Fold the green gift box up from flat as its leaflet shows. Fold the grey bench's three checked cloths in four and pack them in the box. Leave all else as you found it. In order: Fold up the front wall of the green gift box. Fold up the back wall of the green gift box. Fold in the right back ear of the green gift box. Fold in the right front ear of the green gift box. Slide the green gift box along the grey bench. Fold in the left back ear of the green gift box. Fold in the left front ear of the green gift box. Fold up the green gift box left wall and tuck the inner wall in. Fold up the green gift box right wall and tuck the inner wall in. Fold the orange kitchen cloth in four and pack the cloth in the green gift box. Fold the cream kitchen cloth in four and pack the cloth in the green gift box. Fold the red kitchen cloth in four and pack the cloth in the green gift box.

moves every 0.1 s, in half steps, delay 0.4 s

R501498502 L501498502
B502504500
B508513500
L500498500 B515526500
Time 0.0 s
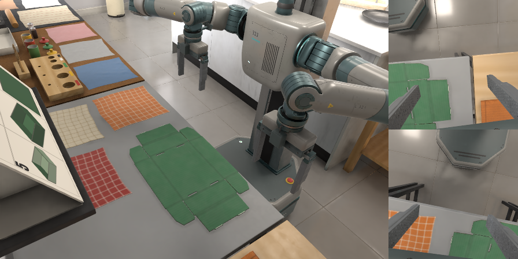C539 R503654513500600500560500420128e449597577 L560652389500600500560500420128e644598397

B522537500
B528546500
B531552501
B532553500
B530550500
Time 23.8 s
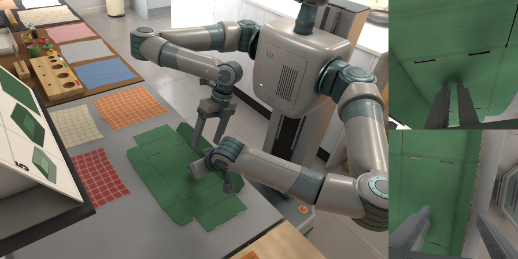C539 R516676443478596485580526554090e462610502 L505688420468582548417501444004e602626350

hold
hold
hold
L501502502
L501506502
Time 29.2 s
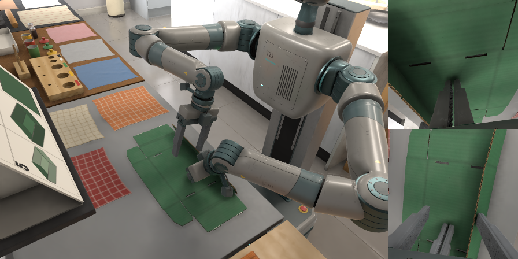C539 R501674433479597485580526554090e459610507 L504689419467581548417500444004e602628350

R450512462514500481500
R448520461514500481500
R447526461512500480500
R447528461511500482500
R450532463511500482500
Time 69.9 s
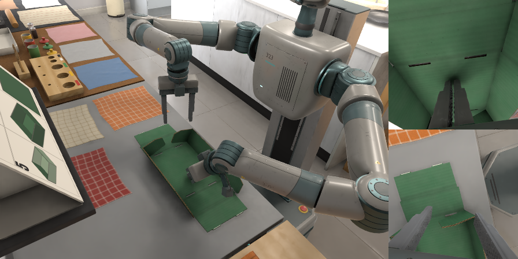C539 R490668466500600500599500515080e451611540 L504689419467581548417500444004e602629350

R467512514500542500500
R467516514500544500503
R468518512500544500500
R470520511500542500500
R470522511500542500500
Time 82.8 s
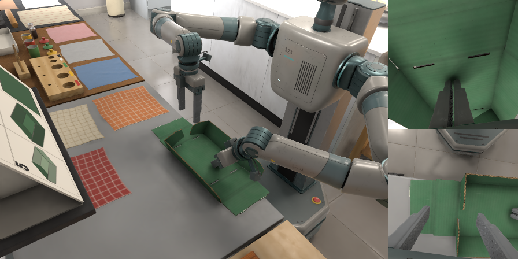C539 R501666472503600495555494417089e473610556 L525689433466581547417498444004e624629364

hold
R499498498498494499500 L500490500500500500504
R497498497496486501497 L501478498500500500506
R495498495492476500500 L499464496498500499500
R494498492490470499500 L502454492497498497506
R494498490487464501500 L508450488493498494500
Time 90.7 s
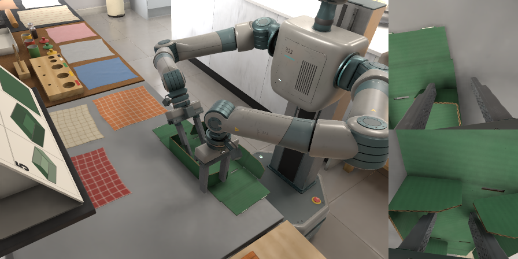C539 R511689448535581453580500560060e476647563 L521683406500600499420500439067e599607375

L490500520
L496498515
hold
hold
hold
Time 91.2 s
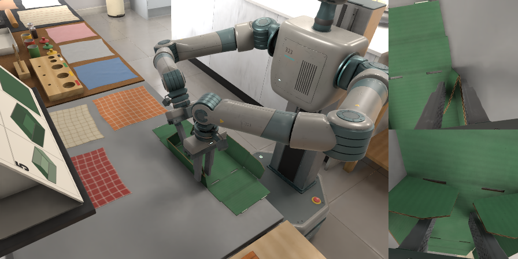C539 R511689448535581453580500560060e476647563 L513683414501600500420501440026e590607381

L502500501499500502490
hold
hold
hold
hold
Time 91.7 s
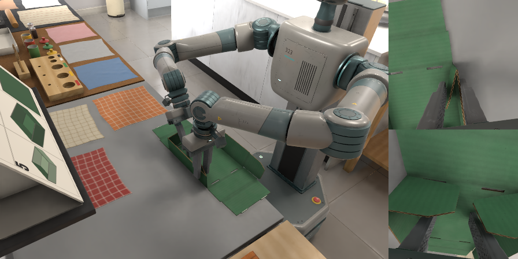C539 R511689448535581453580500560060e476647563 L513683416501600500420500440026e589606382

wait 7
L501500498
hold
hold
L505498495500500500522
L511490491500500500540
L516474486500500500530
L521456483500500500510
L524436480
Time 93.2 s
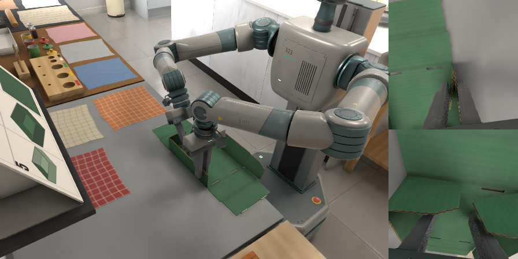C539 R511689448535581453580500560060e476647563 L513683416500600499420500440016e590607381

L531426479
L549432487
L573452497e557466474
L592472511
L602486522
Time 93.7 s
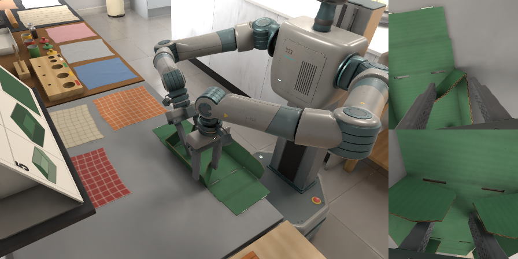C539 R511689448535581453580500560060e476647563 L516677413500600499420500440066e594603379

L601492532
L598498535
L597502541
L594504542e548494482
L593506546e544494485
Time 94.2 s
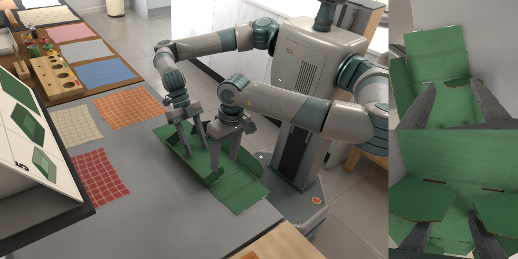C539 R511689448535581453580500560060e476647563 L531667413499600499420499440066e606597374

L593506546e539496488
L591510548e534498489
L589512545e532500490
L587524547e525506490
L583536545e517516490
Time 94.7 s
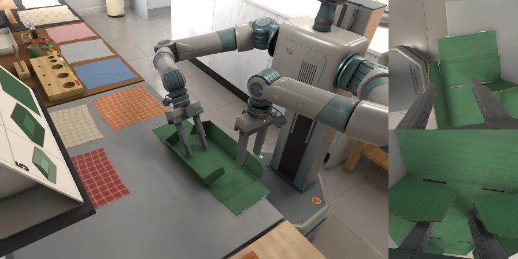C539 R511689448535581453580500560060e476647563 L551667421499600499420499440066e618595369

L563550536e504526493
L539558523e496536493
L518560511e491540494
L507554506e488536497
L503536503
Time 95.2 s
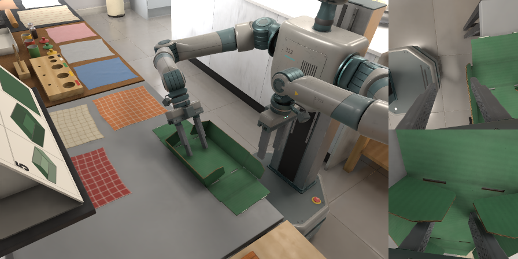C539 R511689448535581453580500560060e476647563 L570671431499600499420499440066e624596367

hold
L500504500
hold
hold
hold
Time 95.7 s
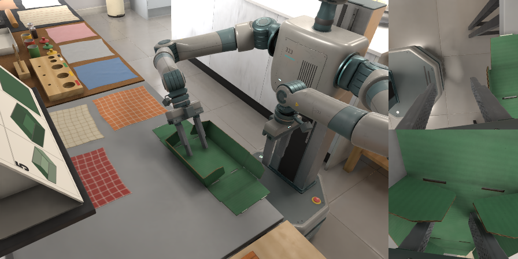C539 R511689448535581453580500560060e476647563 L575683434500600499420500440066e623602366

L491500494
L483500487
L472500480
L466498474
L458498472
L452498470
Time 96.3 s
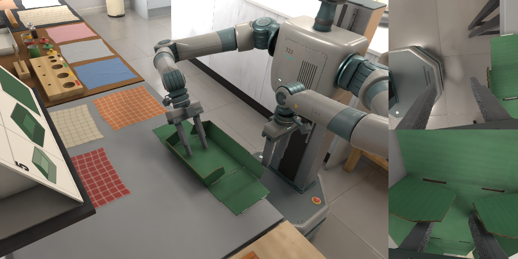C539 R511689448535581453580500560060e476647563 L574683433500600499420500440066e623603366

L449500474
L446500479
L442500490
L442500501
L442500513
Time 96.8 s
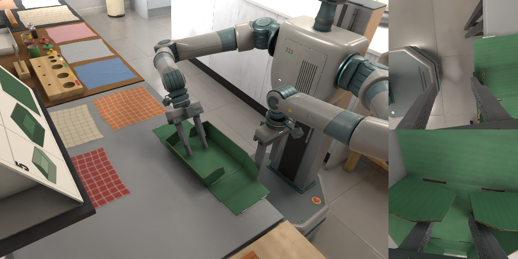C539 R511689448535581453580500560060e476647563 L566683428500600500420500440065e622604366

L446500525
L453498535e444496524
L461498545e443494526
L471498552e445490528
L479500554500500500476
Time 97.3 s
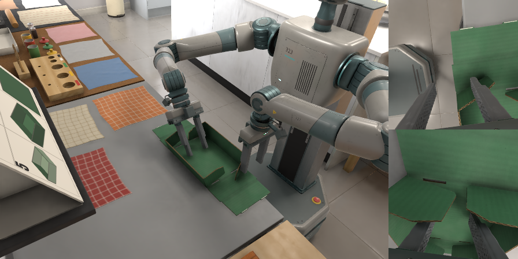C539 R511689448535581453580500560060e476647563 L554684427501600500420500440065e615605368

L480500544
L479500530502500501460
L483500516
L488500507
L493500502500500500497
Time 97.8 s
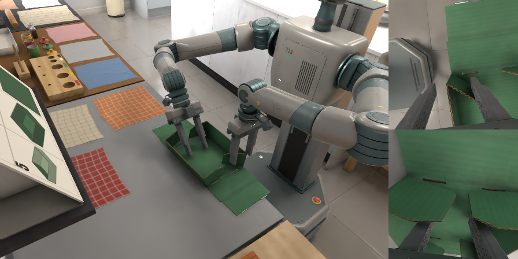C539 R511689448535581453580500560060e476647563 L547683437500600499420500439051e603603374

hold
hold
L500498500500500500493
hold
hold
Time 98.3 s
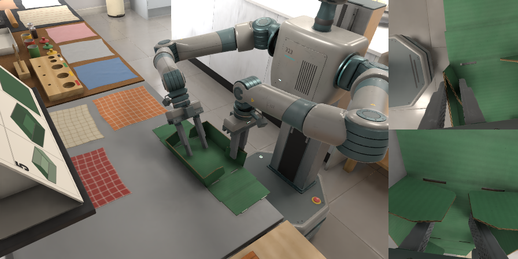C539 R511689448535581453580500560060e476647563 L544683440501600500420500440023e598603376

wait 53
L504496495500500500521
L506490487500500500540
L510474480500500500529
L513456475500500500510
L516436473500498500500
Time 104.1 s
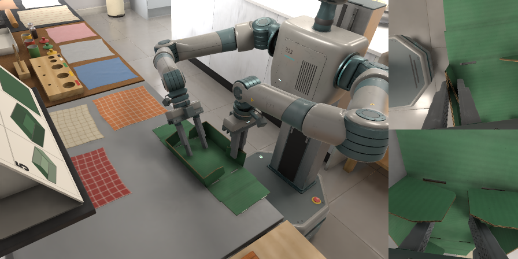C539 R511689448535581453580500560060e476647563 L544683440501600500420500440016e598603376

L519428470502494501500
L519440470504482501500
L522462467504470501500
L524480465504462501500e551488481
L525488463504458501500
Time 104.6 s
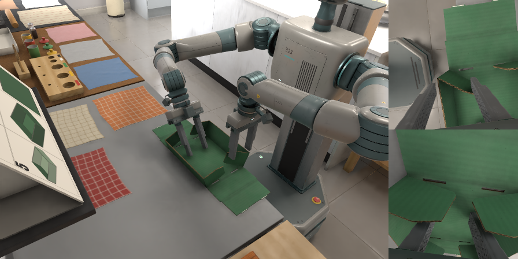C539 R511689448535581453580500560060e476647563 L546675435500600500421500439066e603600374

L525490463506458502500
L527492464506458502497
L527494462506458502500
L527496462504458501500
L525500461506458502500
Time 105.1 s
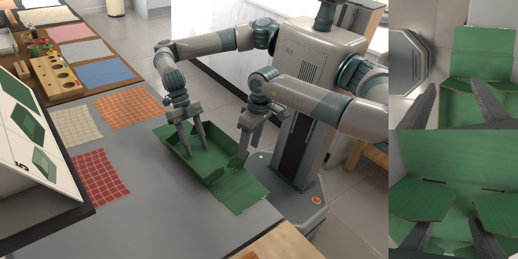C539 R511689448535581453580500560060e476647563 L551668428499600503437501422066e614595370

L527502462506458500500
L529504460509458498500
L532504459509460498500
L532508457511460499500e566514487
L533510455511460499500
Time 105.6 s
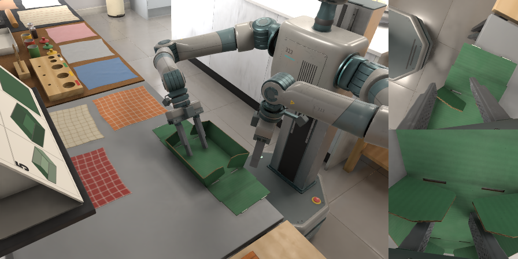C539 R511689448535581453580500560060e476647563 L556667420496600506464504407063e626596366

L533514455509458498500
L533516455509458498500
L531518455509458498500
L531520457509460498500
L530524458509460498500
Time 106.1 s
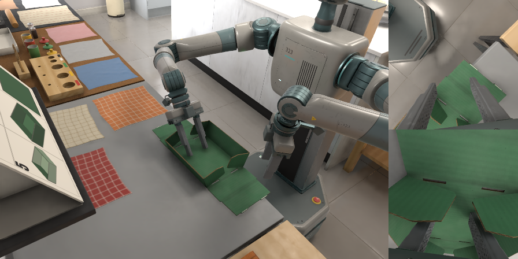C539 R511689448535581453580500560060e476647563 L563669410494599512493512401063e640600363

L527526462509460498500
L526528466509458498500
L523530469511458499500
L519534474511458499500
L515536477509460498500e537516502
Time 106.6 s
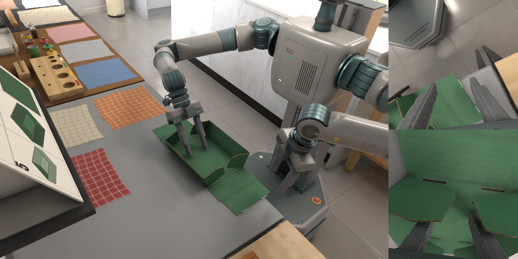C539 R511689448535581453580500560060e476647563 L570674401491598517524518405063e654605361

L511540484506466500500
L507544489504476499500
L505548495502486499500
L503546497
L500532500500498500500
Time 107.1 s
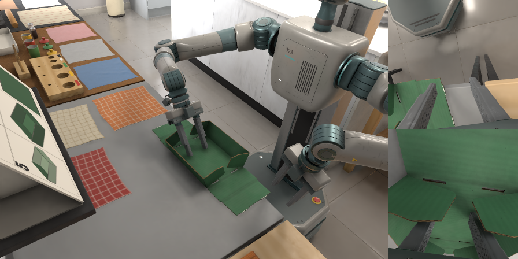C539 R511689448535581453580500560060e476647563 L574681395486597520551525418063e665610361

L500518500
hold
hold
L499498502
hold
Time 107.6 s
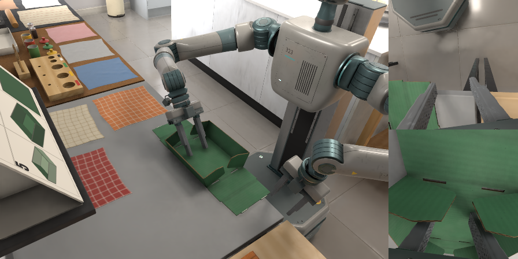C539 R511689448535581453580500560060e476647563 L575690393485597521558526423063e667613361

hold
hold
L499498504
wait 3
L498502501
L498508501
L498516501
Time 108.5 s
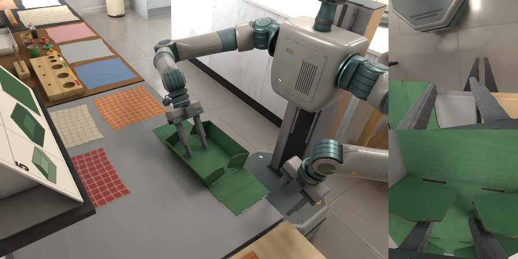C539 R511689448535581453580500560060e476647563 L575690394485597521558526423063e667614361

L499524504
L497526503
L497526503
L498522501
L499518502
hold
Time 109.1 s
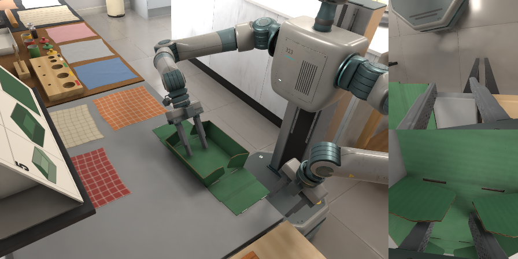C539 R511689448535581453580500560060e476647563 L575693394485597521558526423063e667615361

hold
hold
hold
L495498505
L491498510
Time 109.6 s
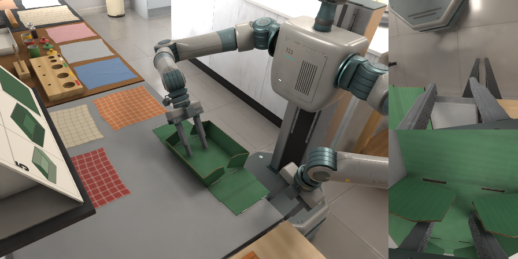C539 R511689448535581453580500560060e476647563 L574697394485597521558526423063e666617361

L490500514
L492500512
L495496509
L495494509500500500503
L495488509500500500503
R502520501 L493482511e492490500
L493476511e492484500
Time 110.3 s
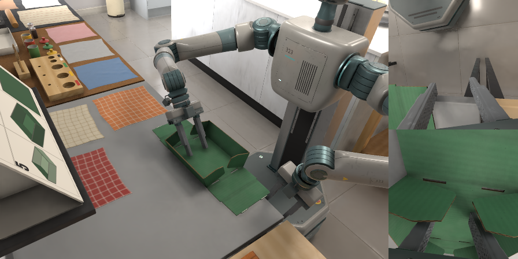C539 R511689448535581453580500560060e476647563 L573697395485597521559526423062e664617361

L491472512
L490470514
L487470517
L486472519502502501500
L486474521
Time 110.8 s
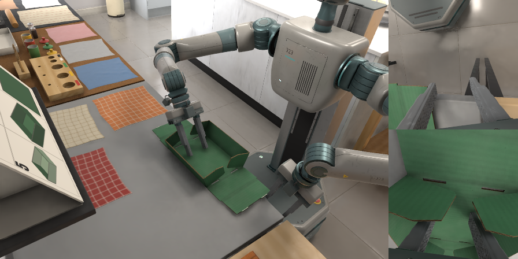C539 R511689448535581454580500560060e476647563 L573695395485597520559525423063e664615361

L483476522
L483476524
L482480526
L482482526
L483484522
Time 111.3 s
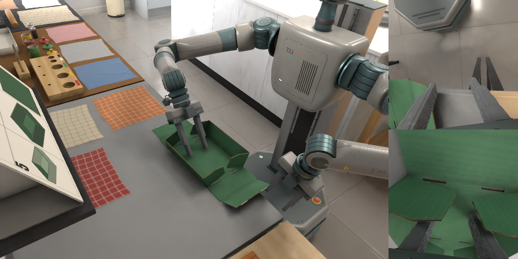C539 R511689448535581454580500560060e476646563 L572688397485597520559526423063e663612361

L486486519
L490492514
hold
hold
hold
